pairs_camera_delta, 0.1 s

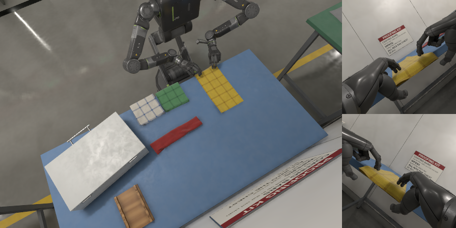R 182 -283 1376, 62 63 46, 47 17 -87, 61, tips 15 9 124, 24 85 125, 6 85 125, -10 41 66, -22 39 60. L 299 -345 1394, 7 92 38, -9 -37 92, 62, tips 15 -9 124, 24 -85 125, 6 -85 125, -10 -40 66, -21 -39 60. Base. Camera 2019, -6 -38 -92

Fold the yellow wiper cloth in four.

R: position x=+2 y=+2 z=-1 grip=+1 thumb thumb_x=+0 thumb_y=+0 thumb_z=+0 index index_x=+0 index_y=+1 index_z=+0 middle middle_x=+0 middle_y=+1 middle_z=+0 ring ring_x=+0 ring_y=+0 ring_z=+0 little little_x=+0 little_y=+0 little_z=+0 | L: position x=+1 y=+2 z=-1 grip=+1 thumb thumb_x=+0 thumb_y=+0 thumb_z=+0 index index_x=+0 index_y=-1 index_z=+0 middle middle_x=+0 middle_y=-1 middle_z=+0 ring ring_x=+0 ring_y=+0 ring_z=+0 little little_x=+0 little_y=+0 little_z=+0 | base forward=+0 left=+0 turn_left=+0.0
